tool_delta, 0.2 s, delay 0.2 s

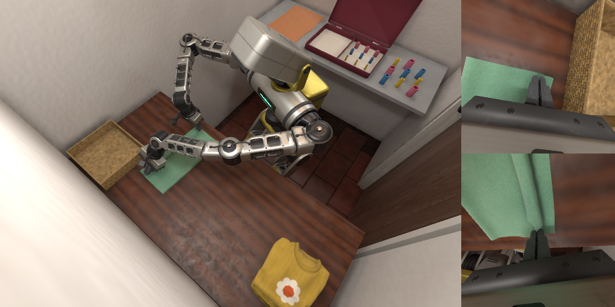R -128 965 715, 27 96 1, -75 20 63, 2. L -336 962 469, -43 87 -23, -73 -18 65, 2. Base. Camera 1811, 3 86 51, 100 -3 0

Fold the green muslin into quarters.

R500501499492500501518 L501502499497500500518 B500500500
